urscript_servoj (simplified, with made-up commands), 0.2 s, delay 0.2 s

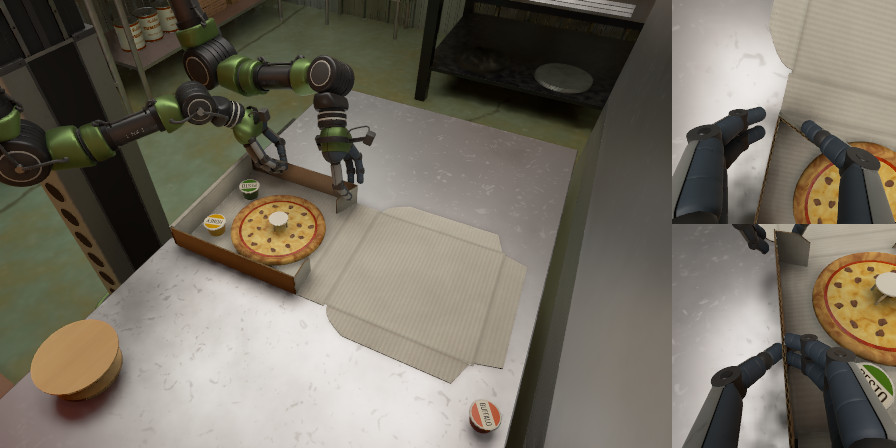R joints -55 -6 105 -4 -42 128, 433 133 46, 70 1 -72, 2 -100 0, 0, tips 0 -7 145, 12 7 146, -12 7 146. L joints -4 13 94 35 -80 99, 619 131 57, 31 5 -95, 17 -99 0, 39, tips 0 28 146, 12 -28 147, -12 -28 147. Torso joints 707. Base. Camera 939 -547 710, -32 61 -72, 88 47 0
right: servoj([-0.9571, -0.1033, 1.8280, -0.0722, -0.7409, 2.2376])
right: rq_move(255)
right: set_thumb([0.000, -0.007, 0.145])
right: set_index([0.012, 0.007, 0.146])
right: set_middle([-0.012, 0.007, 0.146])
left: servoj([-0.0697, 0.2188, 1.6330, 0.6148, -1.4014, 1.7295])
left: rq_move(176)
left: set_thumb([0.000, 0.028, 0.146])
left: set_index([0.012, -0.028, 0.147])
left: set_middle([-0.012, -0.028, 0.147])
set_torso([0.707])
set_base([0.000, 0.000, 0.0000])

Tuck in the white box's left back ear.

right: servoj([-0.9558, -0.1034, 1.8278, -0.0710, -0.7388, 2.2364])
right: set_thumb([0.000, 0.014, 0.132])
right: set_index([0.012, -0.008, 0.138])
right: set_middle([-0.012, -0.010, 0.138])
left: servoj([-0.0514, 0.1836, 1.6785, 0.6454, -1.4571, 1.6717])
left: rq_move(193)
left: set_thumb([0.000, 0.027, 0.146])
left: set_index([0.012, -0.020, 0.147])
left: set_middle([-0.012, -0.020, 0.147])
